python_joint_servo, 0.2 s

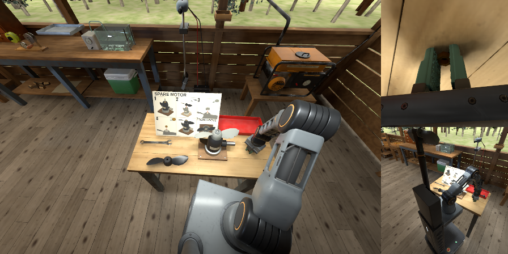R joints 9 45 110 0 25 -150, 478 -69 13, 1 0 -100, -64 -77 0, 17. Torso joints 512. Base. Head 17 53. Camera 11 188 752, 57 18 -80, 29 -96 0
arm.servo_j([0.163, 0.792, 1.914, 0.004, 0.431, -2.614])
arm.gripper.move(0.017)
torso.move(0.512)
base.move(0.000, 0.000, 0.000)
head.move(0.296, 0.927)

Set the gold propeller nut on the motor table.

arm.gripper.move(0.030)
head.move(0.294, 0.926)
